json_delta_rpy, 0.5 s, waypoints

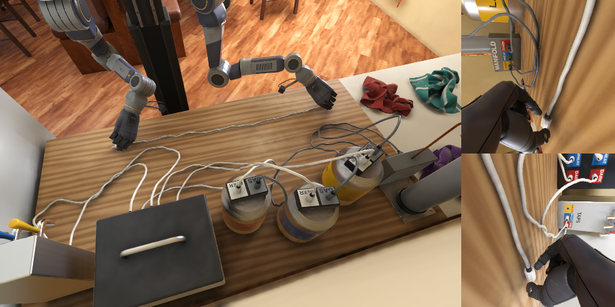R 308 -215 21, 0 -74 -67, 100 -1 1, 12, tips 15 28 125, 15 66 125, 6 44 74, -10 40 66, -21 39 60. L 344 638 21, 1 74 -67, -100 0 -2, 12, tips 15 -28 124, 15 -66 125, 7 -44 74, -10 -40 66, -21 -39 60. Base. Camera 883 49 736, -50 15 -85, 28 96 0

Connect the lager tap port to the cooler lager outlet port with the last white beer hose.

{"right": {"position": {"x": -0.1, "y": 0.2, "z": -10.2}, "rotation": {"roll": 0.4, "pitch": -0.2, "yaw": 0.3}, "grip": 0.00, "thumb": {"thumb_x": 0.9, "thumb_y": 10.8, "thumb_z": -1.8}, "index": {"index_x": 1.1, "index_y": -10.5, "index_z": -1.6}, "middle": {"middle_x": -0.2, "middle_y": 0.1, "middle_z": -0.5}, "ring": {"ring_x": 0.0, "ring_y": 0.1, "ring_z": 0.2}, "little": {"little_x": 0.3, "little_y": 0.6, "little_z": -0.6}}, "left": {"position": {"x": 0.0, "y": 0.0, "z": -9.7}, "rotation": {"roll": 0.1, "pitch": 0.0, "yaw": 0.0}, "grip": 0.00, "thumb": {"thumb_x": -0.4, "thumb_y": -7.2, "thumb_z": 0.1}, "index": {"index_x": -0.4, "index_y": 5.3, "index_z": 0.1}, "middle": {"middle_x": 0.0, "middle_y": 0.0, "middle_z": 0.1}, "ring": {"ring_x": -0.1, "ring_y": 0.1, "ring_z": -0.1}, "little": {"little_x": 0.3, "little_y": 0.0, "little_z": 0.0}}}
